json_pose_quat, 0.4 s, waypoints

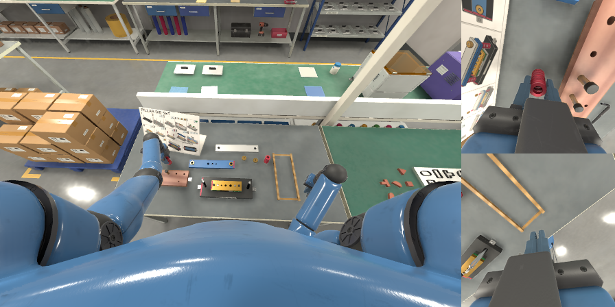R 317 -382 178, 1 0 -100, -57 -82 0, 5. L 559 413 47, 0 0 -100, -100 3 0, 31. Base. Head 0 60. Camera 97 0 928, 50 0 -87, 0 -100 0
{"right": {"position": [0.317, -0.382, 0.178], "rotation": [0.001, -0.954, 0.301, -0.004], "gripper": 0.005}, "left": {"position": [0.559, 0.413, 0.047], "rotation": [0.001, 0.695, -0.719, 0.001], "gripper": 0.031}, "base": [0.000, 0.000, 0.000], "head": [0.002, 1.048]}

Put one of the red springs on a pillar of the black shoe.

{"right": {"gripper": 0.007}, "left": {"position": [0.559, 0.413, 0.055], "rotation": [0.002, 0.696, -0.718, 0.001], "gripper": 0.000}}
